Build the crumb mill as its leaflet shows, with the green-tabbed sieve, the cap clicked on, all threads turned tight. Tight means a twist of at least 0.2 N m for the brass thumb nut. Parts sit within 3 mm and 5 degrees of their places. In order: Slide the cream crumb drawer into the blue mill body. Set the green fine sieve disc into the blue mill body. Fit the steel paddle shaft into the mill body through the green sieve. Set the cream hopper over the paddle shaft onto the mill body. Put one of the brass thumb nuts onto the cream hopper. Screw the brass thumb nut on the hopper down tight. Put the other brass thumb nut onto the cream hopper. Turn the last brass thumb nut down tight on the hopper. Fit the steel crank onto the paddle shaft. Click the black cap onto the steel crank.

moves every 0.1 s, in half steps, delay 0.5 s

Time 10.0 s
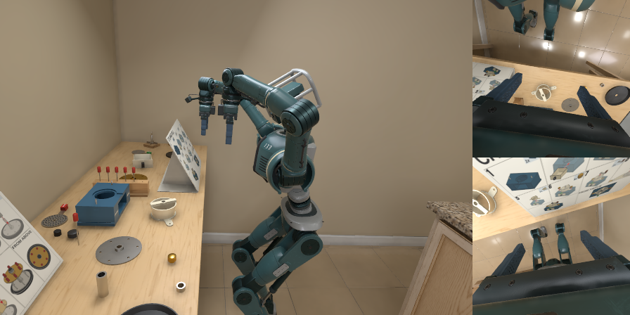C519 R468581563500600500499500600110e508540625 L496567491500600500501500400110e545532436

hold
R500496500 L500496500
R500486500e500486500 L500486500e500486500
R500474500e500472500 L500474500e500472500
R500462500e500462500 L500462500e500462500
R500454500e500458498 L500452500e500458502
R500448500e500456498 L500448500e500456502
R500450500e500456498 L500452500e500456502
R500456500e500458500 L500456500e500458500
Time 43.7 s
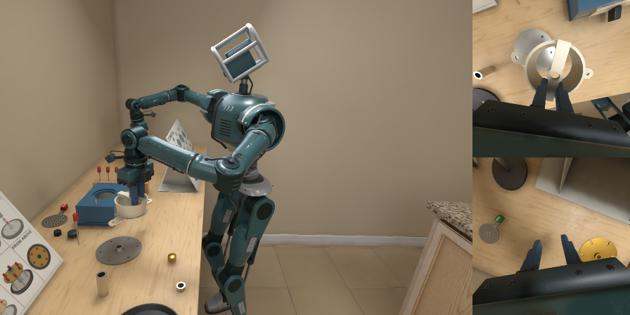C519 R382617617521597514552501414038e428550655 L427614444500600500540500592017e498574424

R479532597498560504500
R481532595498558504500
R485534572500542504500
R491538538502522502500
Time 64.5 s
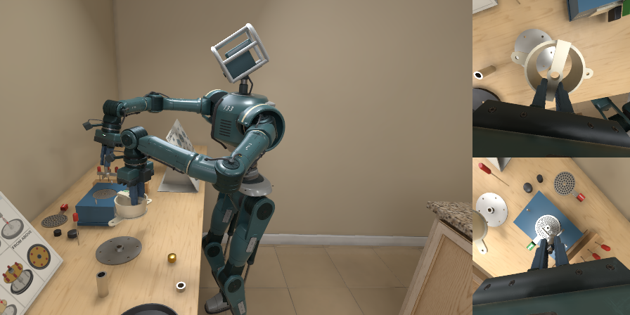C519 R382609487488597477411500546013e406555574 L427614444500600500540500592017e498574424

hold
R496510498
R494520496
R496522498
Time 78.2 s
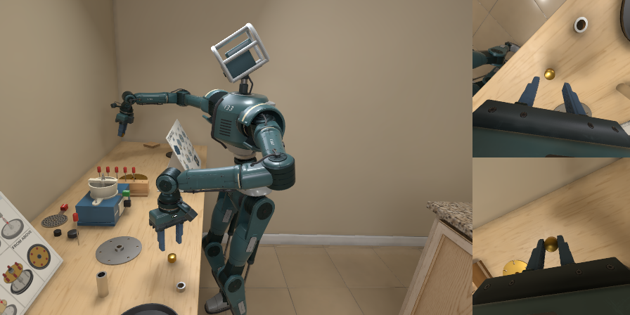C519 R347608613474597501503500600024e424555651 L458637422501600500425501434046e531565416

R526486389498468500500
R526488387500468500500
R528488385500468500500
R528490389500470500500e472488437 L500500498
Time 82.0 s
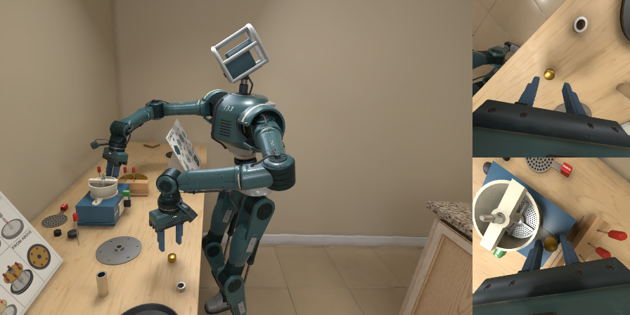C519 R379626506485597480422501563029e403564590 L458637422500600500425501434046e531565416

R500502500521500485500
R502500500518500487500
R502500500514500488500
R502500500508500494500
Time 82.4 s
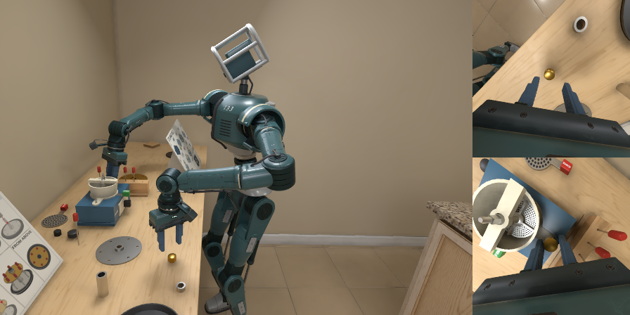C519 R379626506490599487422501563029e404564587 L458637422500600500425500434046e531565416

R500500500504500498500
hold
hold
R500500502
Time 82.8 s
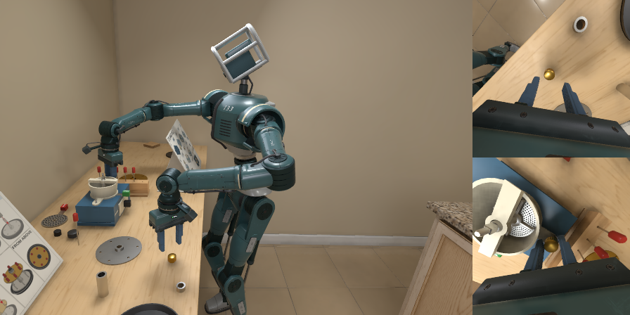C519 R379626506499600498422500563029e405563577 L458637422500600500425501434046e531565416

R502500502500500500470
hold
hold
hold
R500502502500502500500
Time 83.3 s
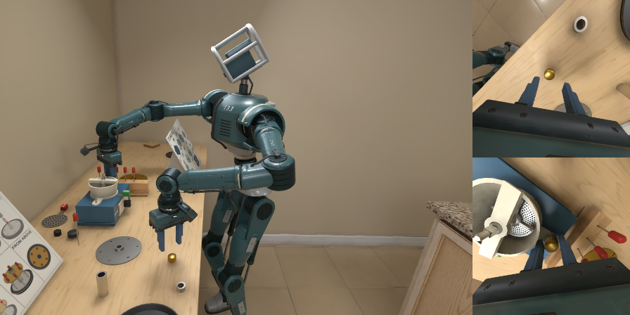C519 R379626506500600500422500563029e406563576 L458637422500600500425501434046e531565416

R500504502500512500500
R500508502500526500500
R500508500500548500500
R500508500500572500500
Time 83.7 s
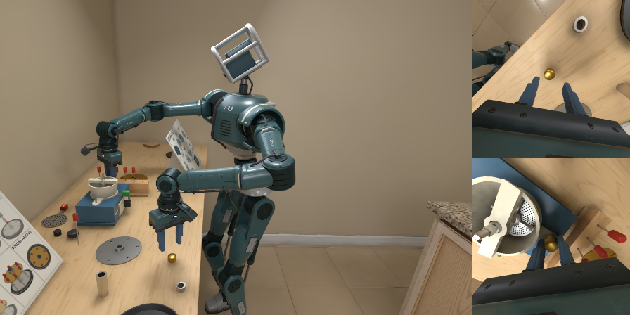C519 R380626506500600500422500563025e406563576 L458637422500600500425501434046e531565416

R500504500500590500500
R500500500500604500500
R500500500500614500500
R500500500500616500500
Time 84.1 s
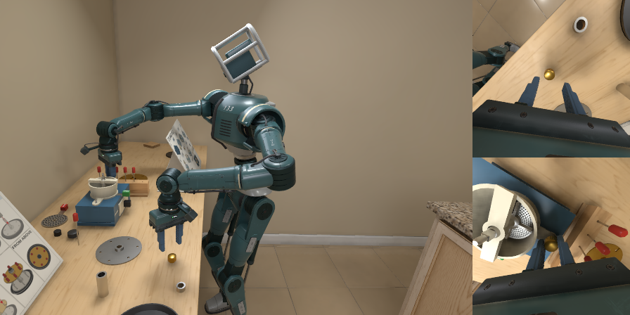C519 R379626506500600500436500577025e406563576 L459637422500600500425500434046e531565416

R500500498500618500500
R500500498500620502500
R500500498500618502500
R500500498498618502500
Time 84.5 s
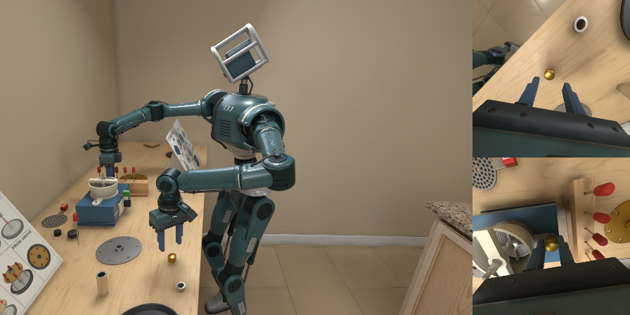C519 R379626507500600500505500600024e406563577 L458637422500600500425501434046e531566416

R500500498498620502500
R500500496498620502500e498494496
R498500496498620502500
R498500496498620502500
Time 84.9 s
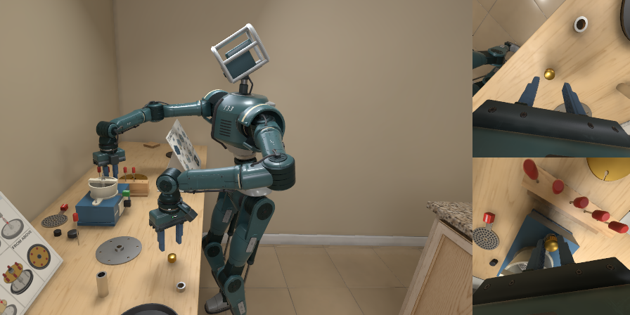C519 R380626507500600501580499561025e406564577 L458637422500600500425500434046e531565416

R498500496500620502500
R496500496500620502500
R496500496500618502500
R496500498500620504500
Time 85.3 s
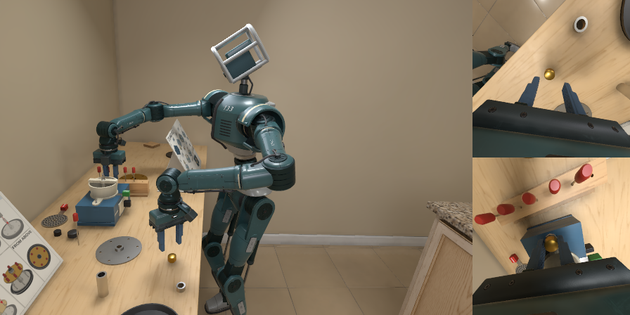C519 R380626507501600500594499466024e406564577 L458637422500600500425500434046e531566416

R496500498500620504500
R496500498500620502500
R496500498500620502500
R496500500500620502500
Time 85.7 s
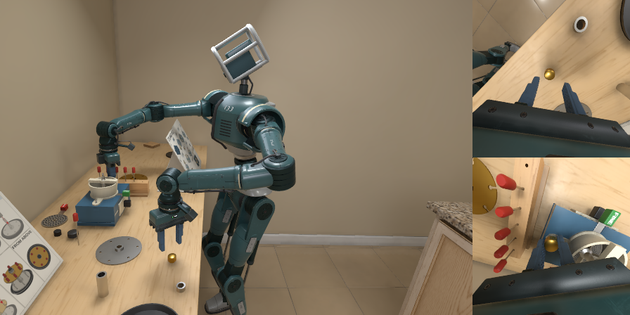C519 R380626507501600500544500410024e406564576 L459636422500600500425500434046e531566416

R496500500500620502500
R496500500500620502500
R496500500500618502500
R496500502500610502510
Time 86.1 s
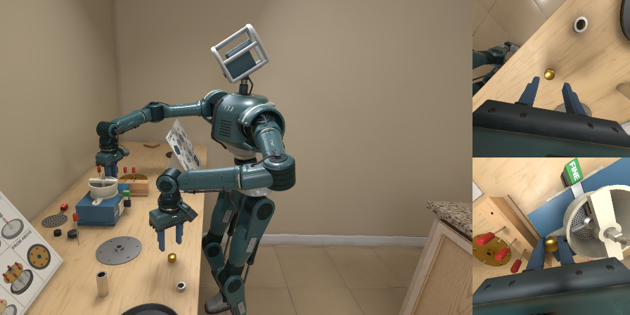C519 R380626506501600500449500414024e406565577 L458637422500600500425500434046e531566416

R498500502500572502505
hold
hold
R500498500
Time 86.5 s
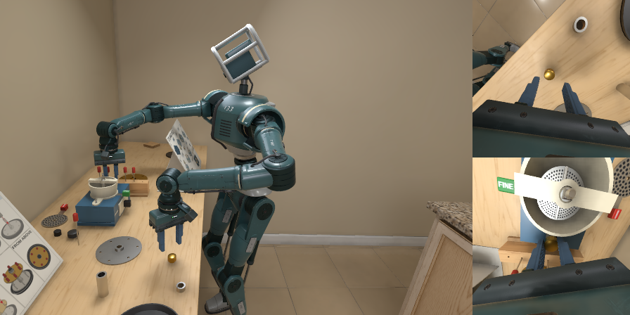C519 R380626506500600500403500474024e406566577 L458637422500600500425500434046e531566416

R500488500
R500478500500492500500
R500482500500452500500
R500494500502406500500
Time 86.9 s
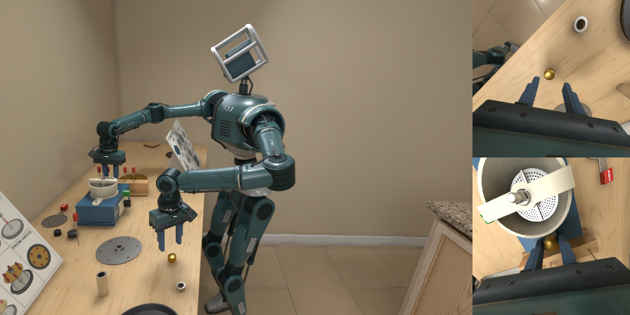C519 R380626507500600500400500505029e406566577 L458637422500600500425501434046e531566416

R500500500502382500500
R500500498500380498500
R500500500500378498500
R500500500500378500500
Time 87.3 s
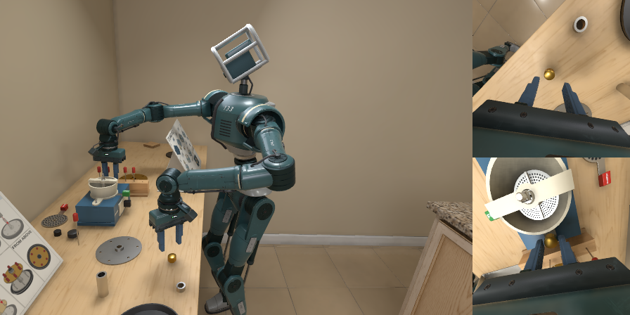C519 R380623507500600500400500491029e405564577 L458637422500600500425500434046e531566416

R500500500500380500500
R500500500500380500500
R500500500500378500500
R500500500500380500500
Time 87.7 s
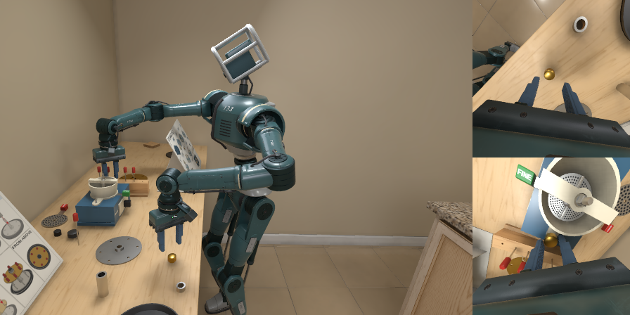C519 R380623507500600500443500418029e406564577 L458637422500600500425501434046e531566416

R500500500500380500500
R500500500500378500500
R500500500500380500500
R500500500502378500500
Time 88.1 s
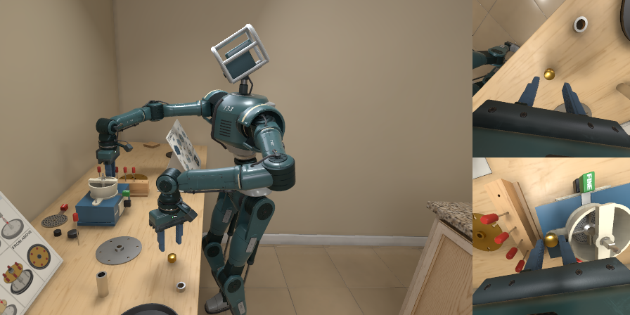C519 R380623507500600500528500404029e405563577 L458637422500600500425501434046e531566416

R500500500502378500500
R500500500500380500500
R500500500500380498500
R500500500500380498500
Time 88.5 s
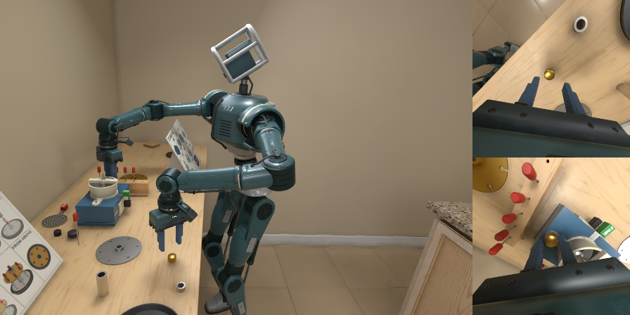C519 R380623507500600500592500461029e405563577 L458637422500600500425501434046e531566416

R500500500500378500500
R500500500500378500500
R500500500500380500500
R500500500500378500500
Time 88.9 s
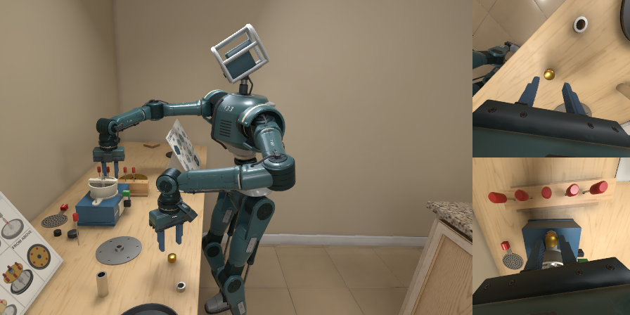C519 R380623507500600500582500557029e405562577 L458637422500600500425500434046e531566416

R498500500502378500500
R498500500502378500500
R500500500500378500500
R500502500500388500500
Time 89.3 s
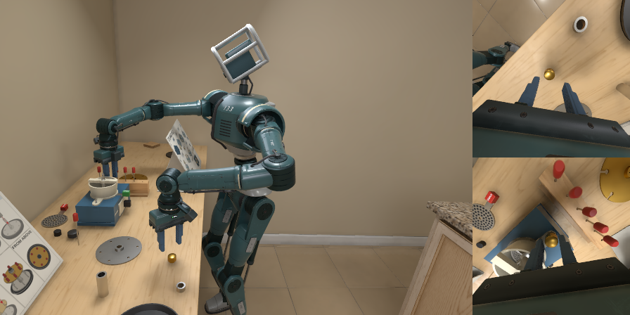C519 R380623506500600500518500598029e405562577 L458637422500600500425501434046e531566416

R500512500500428500500
R500522500500472500500
R500518500
hold
